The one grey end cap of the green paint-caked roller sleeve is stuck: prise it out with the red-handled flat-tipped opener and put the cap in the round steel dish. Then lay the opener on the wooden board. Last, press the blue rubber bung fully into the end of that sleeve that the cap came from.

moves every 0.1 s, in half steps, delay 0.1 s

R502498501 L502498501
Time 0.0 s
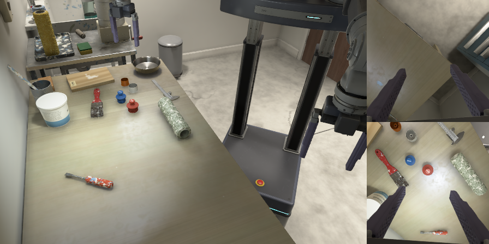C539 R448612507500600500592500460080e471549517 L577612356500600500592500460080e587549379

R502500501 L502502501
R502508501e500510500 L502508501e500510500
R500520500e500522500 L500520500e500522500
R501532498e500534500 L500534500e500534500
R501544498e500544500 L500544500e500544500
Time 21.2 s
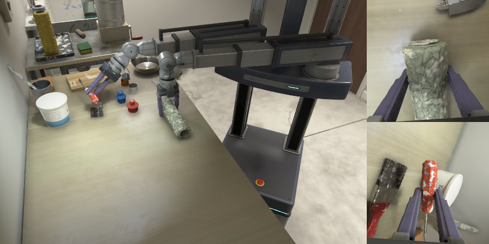C539 R405663495432562461455422456023e472624528 L486687497500600500592500540061e511624501

R501452498e500458500 L503452499e502458501
R502440501e503452502 L503440499e502452501
R502434501e505450503 L502434501e502450501
R502436501e503452502 L500434500e502452501
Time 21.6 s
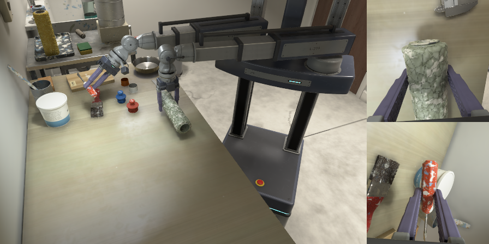C539 R405655495432561460455422457023e472617528 L486679496500600500592500540061e511617501

R501442498e502452501 L500436500e502452501
R501444498e500452500 L501436498e502452501
R503442499e500452500 L503434499e502452501
R503442499e502452501 L503436499e502452501
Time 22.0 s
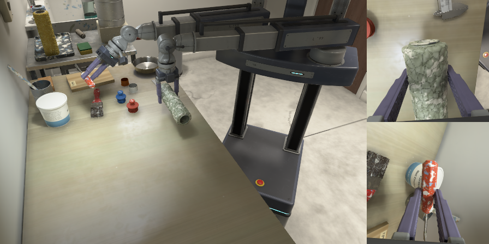C539 R405644495431561460456421457023e472607528 L486669497500600500592500540061e511607501

R503448499e498452499 L503442499e502452501
R501460498e495456497 L501452498e502456501
R503476499e495474497 L501470498
hold
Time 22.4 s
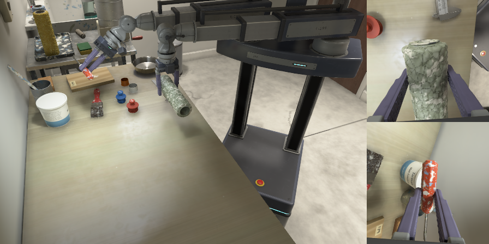C539 R405636495432562461455422456023e472597528 L486659496500600500592500540061e511597501

hold
R500498500 L502500501
hold
hold
R520512493509488496500 L505498475499496502500
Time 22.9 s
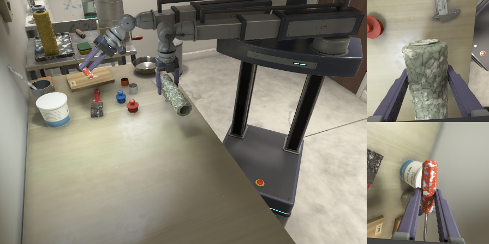C539 R405635495432562461455422456023e472596528 L486659497500600500592500540061e511596501

R539526485518478492500 L507498448499490502500
R549532482524470491500 L504498433500488500500
R551532484524468491500 L499498434500488500500
R554530487524466491500 L492498438500488500500
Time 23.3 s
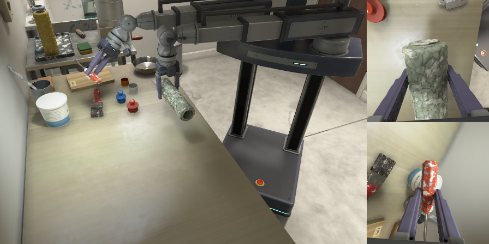C539 R413641493443571459460433438023e473596526 L486659486500600500589500546061e511596492

R557528489521466491500 L485498438500490500500
R560526493519466490500 L476498442500490500500
R561524494519464490500 L470498443500492500500
R563522495518464492500 L464498451500492500500
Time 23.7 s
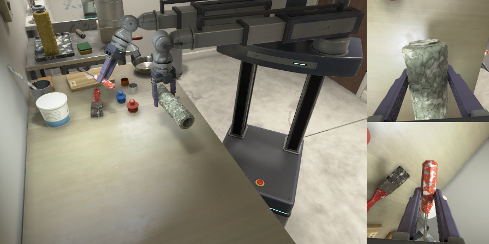C539 R423646491456579458471443423023e474596526 L483659475500600501586500552061e508596483

R565520496517462491500 L458498453497494501500
R566518499515462490500 L454498459497494501500
R566516501514462492500 L450498462
R570514503512464491500 L447498467500496500500
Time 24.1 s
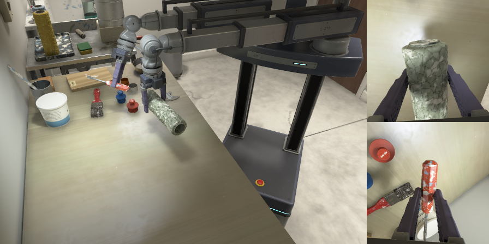C539 R435651491472586458490454412023e477596525 L474659466500600500583500555061e499596475

R573512505512462491500 L446498469
R572510507509462492500 L450498475
R574508508508460491500 L456498479
R575506511508460491500 L472498488
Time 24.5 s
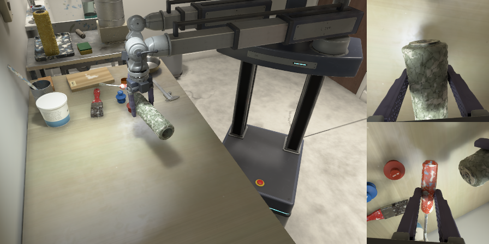C539 R450653492488591460511461409023e480596526 L463659461500600500582500557061e488596469

R575504514505460491500
R579500516505460491500
R581498517503460490500
R579496518502460489500
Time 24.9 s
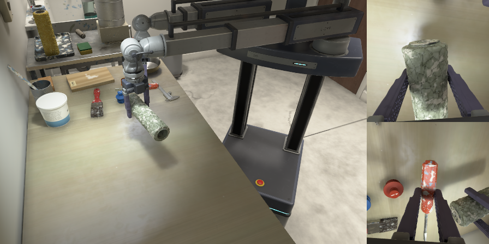C539 R467654495507592462537463415023e486596528 L461659460500600500582500557061e485596468

R580496521502460489500
R582494522499460490500
R575492518499464490500
R540492498500476493500
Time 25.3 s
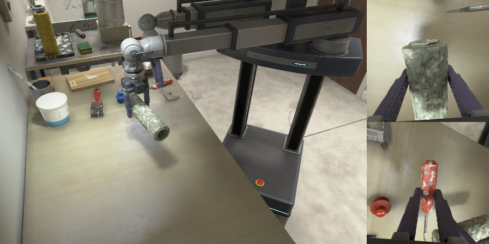C539 R482654499523591466555459427023e492596529 L461659460500600500582500557061e485596468

R502496476
R484496468500498500500
R486496476
R493496489 L503496499502500501500
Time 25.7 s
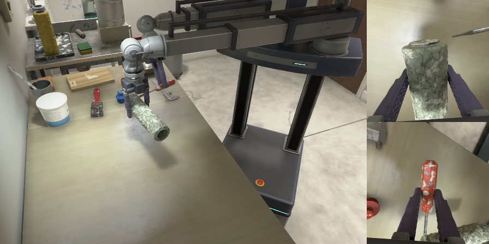C539 R482654495526591467558458430023e489596526 L461659460500600500582500557061e485596468

R497496494
R499498497
hold
hold
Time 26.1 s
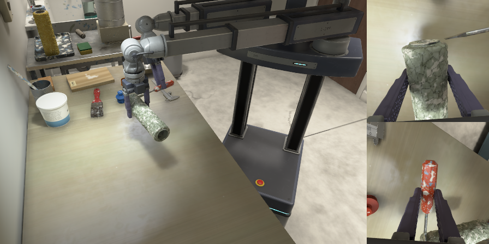C539 R481654494525591467558458430023e488596524 L461659460499600501582500557061e485596467

hold
hold
R502496501
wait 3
R499500497502500501500 L501496498498500499500
R498500496503500502500
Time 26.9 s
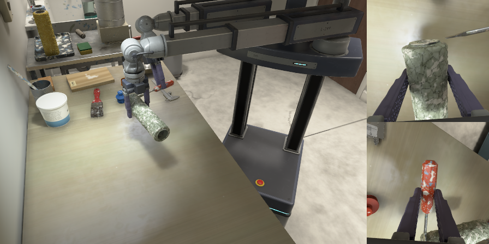C539 R481654494525591467558458430023e488596524 L461659460499600501582500557061e485596468

R499500495 L501496498498500499500
R500498496501500503500
R501498498
L502498501
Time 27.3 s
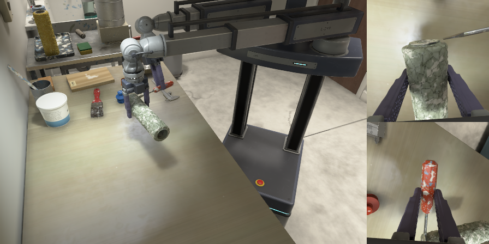C539 R480654493524592468559460429023e488596523 L461659459500600500582500557061e485596468

hold
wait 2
R500498496
hold
R501498494
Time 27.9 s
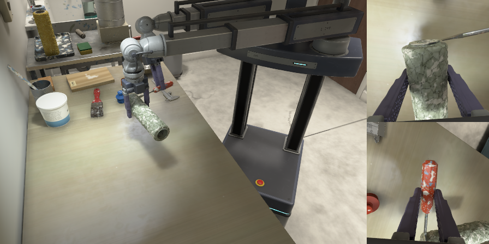C539 R480654493524592468559460429023e488596523 L461659460500600500582500557061e485596468

hold
R503498495
hold
R502498497
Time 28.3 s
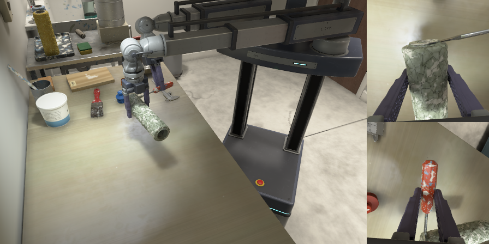C539 R480654492524592468558461429023e488596522 L461659459500600500582500557061e485596468

R499498495
R494498494
R492496493
R493496496498498499500 L502498504502500501500
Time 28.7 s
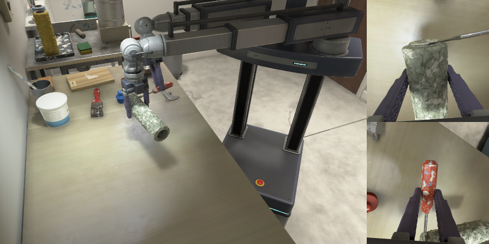C539 R479654492524592469558460429023e488596522 L460659459500600500582500557061e484596468

R495494497497500498500 L504498505505502503500
R498490496494500494500 L505496507509502505500
R499488497492500493500 L503496506510502506500
R499486497492502493500 L503494506512502507500
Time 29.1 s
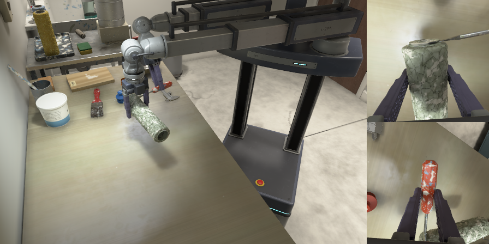C539 R479653492527590467557457430023e486596522 L460659459497600504581500558061e485596466

R499486497491502492500 L503494506511504509500
R499484497492502491500 L502494508513502510500
R499482497490502490500 L500492507513502510500
R499482497490502490500 L500490507515502511500
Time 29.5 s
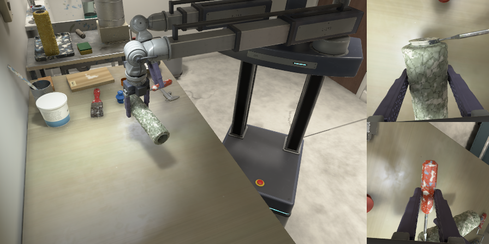C539 R479651492532587462554450432023e483596524 L460658460491599512582500558061e488596463

R501480498488502489500 L501490505515502511500
R501478498488502489500 L500488507516502509500
R501478498490502490500 L500488507514502508500
R501478498490502490500 L501486505513502510500
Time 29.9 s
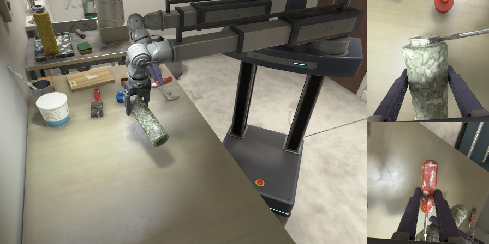C539 R479647492538581456550441436023e480596527 L459657461485596522582500557061e491596458

R501478498490502490500 L501486505513502510500
R501478498490504490500 L500486507513502510500
R501478498492504491500 L500486507511502509500
R501478498492504491500 L501486505511500509500
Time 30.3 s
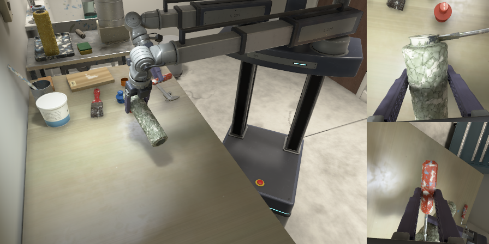C539 R479644491543575450545434440023e477596530 L458655462479593530582500557061e494596455

R501480498491502492500 L502486504509500508500
R500482500492502493500 L502486504509502508500
R500486500494502494500 L501488503509502505500
R500490500
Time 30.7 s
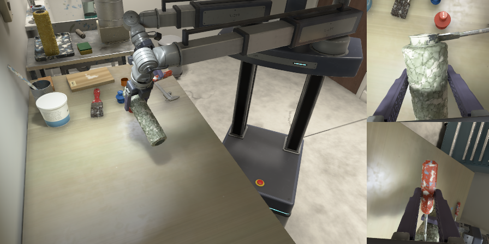C539 R480640491547569446541428444023e475596532 L458653463475590536582500557061e496596452

hold
L504496500
hold
hold
R510498506
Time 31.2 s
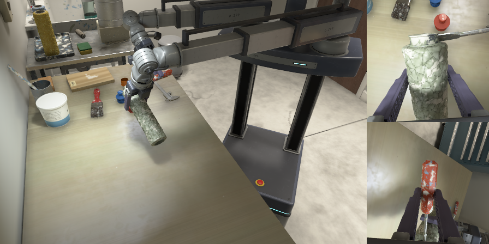C539 R480640491547569445540428444023e475596532 L458653463475589537582500557061e496596451

R523496516
R540496535 L501496498499500502500
R548498542 L504498498497498501500
R531512523510500503500 L520502493486494508500
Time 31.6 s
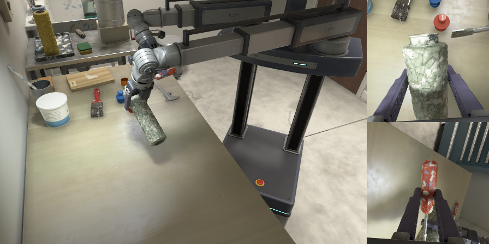C539 R486640497547569445539428443023e481596537 L458653463474589537582500557061e497596451

R506528494522500506500 L539502488476488518500
R489536475527500509500 L552498482470486524500
R487538474528500512500 L555492481469486526500
R486536476527500513500 L555484481469486526500
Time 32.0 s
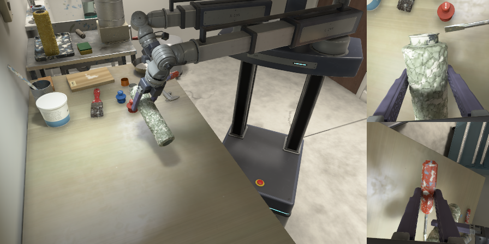C539 R485646494543579457543440433023e483596529 L467653460459590518575522562061e515596460

R485534475528500516500 L558478480469488526500
R483530474525498517500 L559472481469488526500
R483528474524498519500 L561466482469490526500
R481526473523500520500 L564460486469490526500
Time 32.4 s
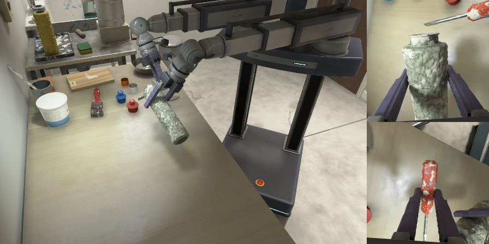C539 R482652490535589471549456425023e483596520 L476649457445583498566545561061e531596468

R481522473522500522500 L564454489469492526500
R480518470520498521500 L567448493468492528500
R479516469519496523500 L569442496468494528500
R478512466518496524500 L574438499468496528500
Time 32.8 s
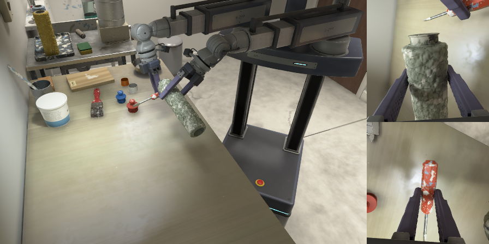C539 R478657484522596485554475420023e486596508 L489640455431569478552568551061e552596479

R479510465517498526500 L574434504468496528500
R480506463517498526500 L577430510468498528500
R482502464514496524500 L574430513471498527500
R487500474509496517500 L552452510481500517500
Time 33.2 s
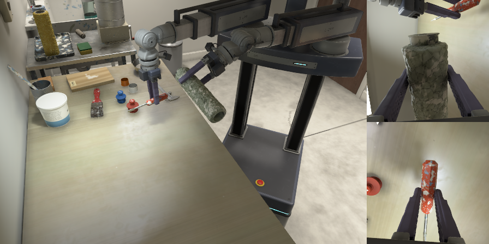C539 R473659476503600498559497419023e491596493 L506625457420546462535588533061e578596491

hold
L500496500499500502500
L498498499
hold
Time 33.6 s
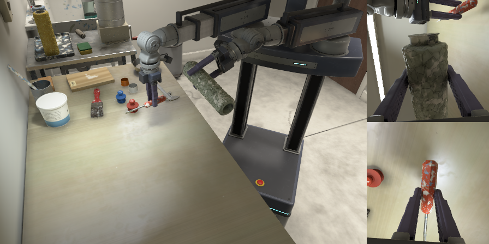C539 R472659475500600500560500420023e492596491 L508623457418542460532590530061e582596493

R503502499 L503502499
R503512499e500516500 L501514498e500516500
R503528499e500530500 L501528498e500530500
R500544500e500542500 L500544500e497542501
R500556500e500548500 L502556501e497548501
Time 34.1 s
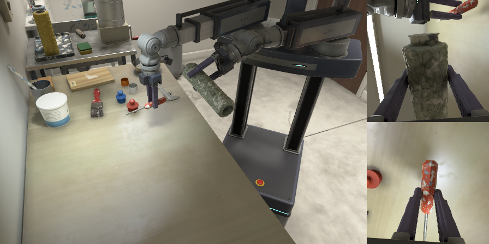C539 R473663475500600500560500420023e492601491 L508627457418542461532590530061e582601493

R500560500e500550500 L502560501e496550500
R503558499e500548500 L503556499e498548499
R503558499e500548500 L503552499e498548499
R503560499e500548500 L503552499e500548500
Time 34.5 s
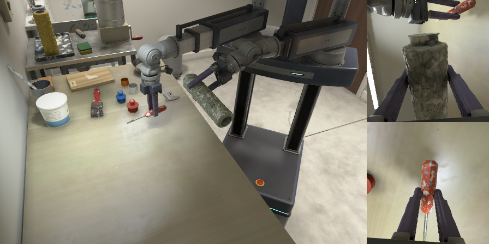C539 R472673475500600500560500420023e492612491 L508638457419544461533589531061e582612493

R500558500e500548500 L500552500e499548502
R500558500e500548500 L500550500e497548501
R500552500e500548500 L501544498e502548501
R502538501e500540500 L503530499e503540502
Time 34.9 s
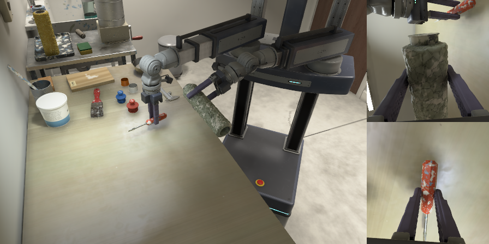C539 R472683475500600500560500420023e492621491 L508648457419544461533589531061e582621493

hold
hold
hold
R501498498
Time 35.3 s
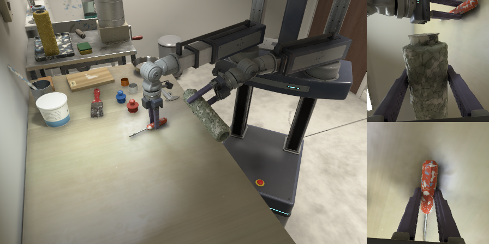C539 R472687475500600500560500420023e492624491 L508651457418542460532590530061e582624493

hold
R501498498500500500522
hold
hold
hold
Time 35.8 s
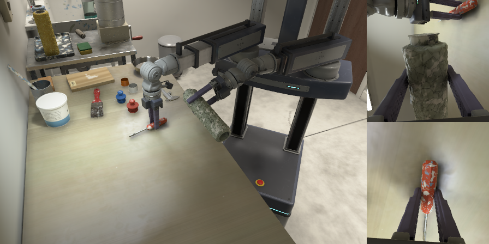C539 R472687475500600500560500420027e492624491 L508651457418542461532590530061e582624493

hold
hold
hold
hold
hold
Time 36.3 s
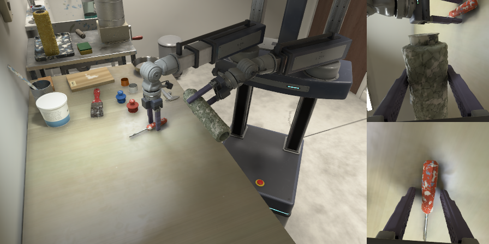C539 R472687475500600500560500420045e492624491 L508651457418542461532590530061e582624493

R500490500e500492500 L500490500e500492500
R500474500e500476500 L500476500e500476500
R502456501e500460500 L503458499e500460500
R502444501e502452501 L503444499e503452502
R502434501e500450500 L503434499e505450503
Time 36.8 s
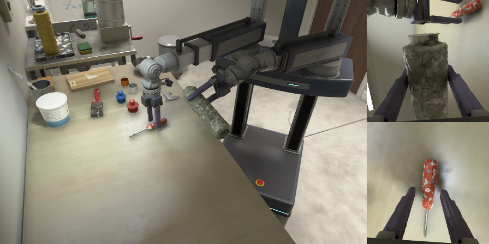C539 R472683475500600500560500420045e492620491 L508647457418542461532590531061e582620493

R501436498e500452500 L500436500e503452502
R501436498e500452500 L502442501e502452501
R501438498e500452500 L500446500e500452500
R502438501e500452500 L503446499e500452500
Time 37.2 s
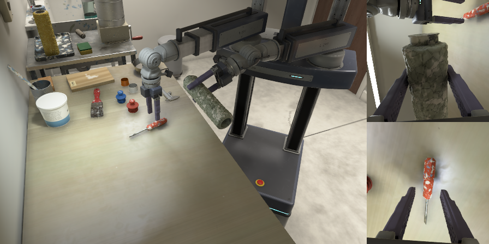C539 R472673475500600500560500420045e492610491 L508635457418540460530591530061e582610493

R502438501e500452500 L501446498e500452500
R500442500e500452500 L503450499e500452500
R501452498e500454500 L501460498e496454500
R501468498e500470500 L503474499e497470501
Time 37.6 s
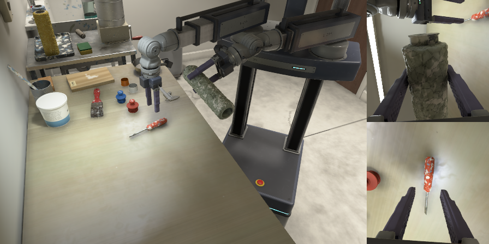C539 R472661475500600500560500420045e492597491 L508625457418541460531590530061e582597493

hold
hold
L500500500
hold
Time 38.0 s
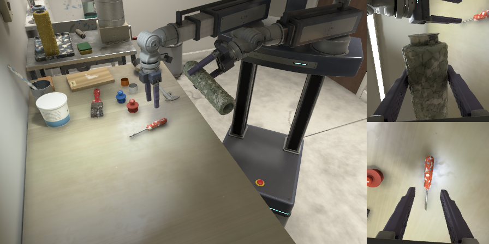C539 R472659475500600500560500420045e492596491 L508623457418542461532590530061e582596493

hold
R505498515492506491511 L489526515510502490500
R510496531484510479500 L478554529520504477500
R511492541479514476500 L471568538527508469500
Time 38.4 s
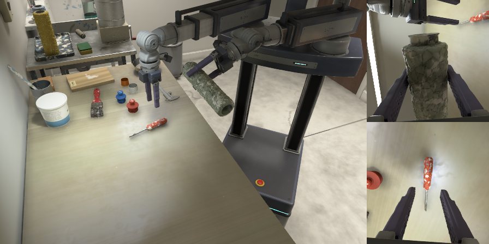C539 R473659478506600495557492418046e490596496 L506628460421550465538585536061e578596493

R512488539479514476500 L471568538529510470500
R512482539476514477500 L472562539529512470500
R510480538475512479500 L474558540529512470500
R510476538474512480500 L474552540528514472500
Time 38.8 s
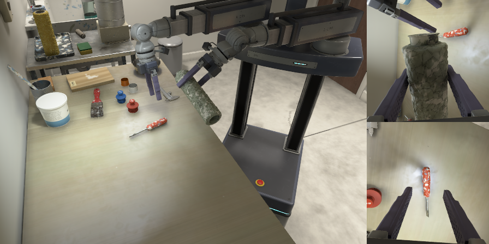C539 R475656485520595478546471416056e485596511 L500640468431570482556568547061e566596489

R510472538473512479500 L474544540528514472500
R510468538472512481500 L475538539527516474500
R508464537472510484500 L475532539527518474500
R508462537471510486500 L476524537527518474500
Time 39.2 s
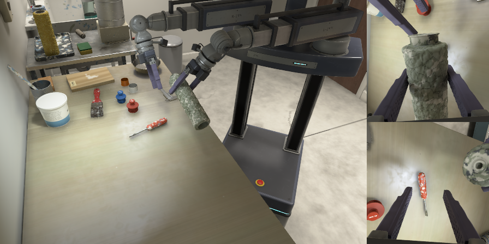C539 R477651492528587461536452420056e483596524 L495648475443582500571549551061e556596486

R507458536470512487500 L475518539528520475500
R508454537469512489500 L477512540527520477500
R508452537467510493500 L478506538527522477500
R506448538467510493500 L478500538526522478500
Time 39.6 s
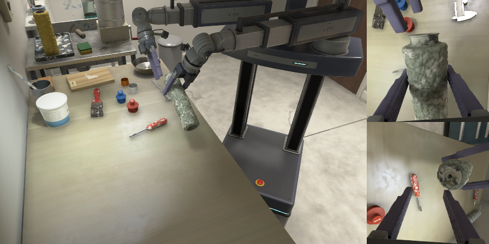C539 R478642501531573439524432431056e483596544 L490652484461589526585523547061e537596478

R504446537466510494500 L476494537526524478500
R504444537467510497500 L478488538526524478500
R507448532470510499500 L480484535524524482500
R513470501 L486482524520516489500
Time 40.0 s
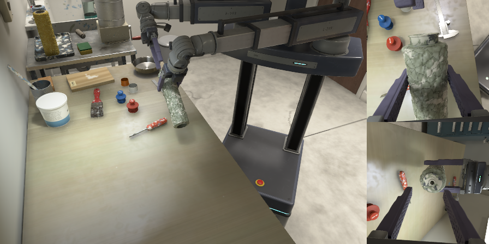C539 R479631508528556422518417447056e487596558 L485650492480586547594503535061e521596472

R518498464499504502500 L495482513515506497500
R519512451507500504500 L501486503510500503500
R514510464507500504500 L502488501507500504500
R507506481
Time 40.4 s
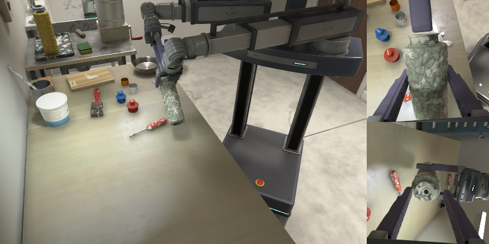C539 R481632502526557422519418446056e490596554 L484648493482582554595500532061e518596470

R503502490
L503498499
hold
hold
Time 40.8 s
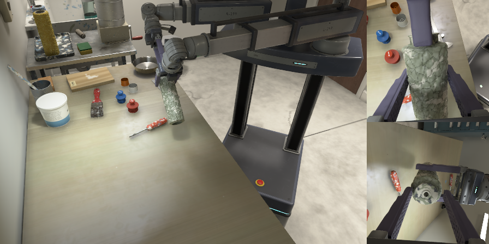C539 R482633500526558423519419445056e491596551 L484647494482582555595500532061e519596469

hold
R503498499500500500480
hold
hold
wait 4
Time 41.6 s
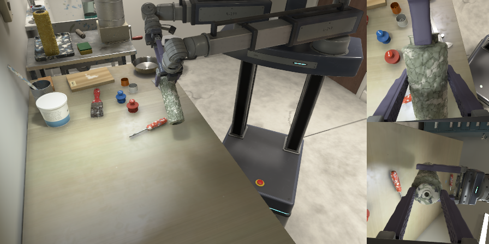C539 R482633501526558423519419445040e491596551 L484647493481581555595500532061e519596469

hold
R502496501498500499495
R500494504
R498494508 L501502498497500498500
R497490512497500498500 L503504495
